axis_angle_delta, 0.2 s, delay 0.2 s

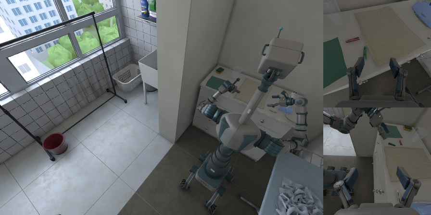R 516 -78 1084, 9 81 -57, 98 3 19, 96. L 598 228 975, 73 -27 -63, -34 -94 1, 67. Base. Camera -855 -32 2117, 50 44 -75, 66 -75 0

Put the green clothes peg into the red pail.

right position: 0.0 0.0 0.0; rotation: 0.95 0.22 0.21 0.2
left position: 6.7 2.9 -3.5; rotation: 0.06 0.17 0.98 4.7; gripper: 5.4
base: 0.0 0.0 0.0
